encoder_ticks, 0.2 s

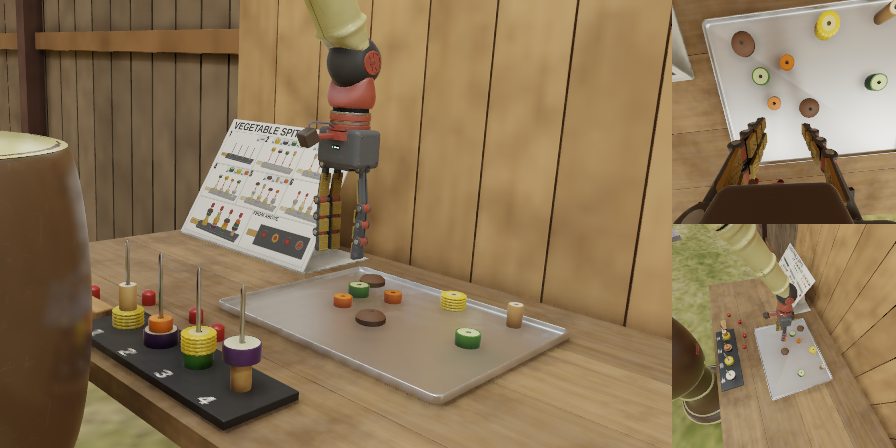R joints 3 30 38 78 0 34 1, 630 -36 121, -1 0 -100, -9 -100 0, 57. Torso joints 377. Base. Camera -137 -728 372, 72 66 -21, 69 -73 5
2088,2391,2485,2936,2048,2432,2064,57,377,0,0,2048

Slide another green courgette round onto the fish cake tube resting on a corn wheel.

2063,2473,2449,2848,2047,2469,2095,57,377,0,0,2048
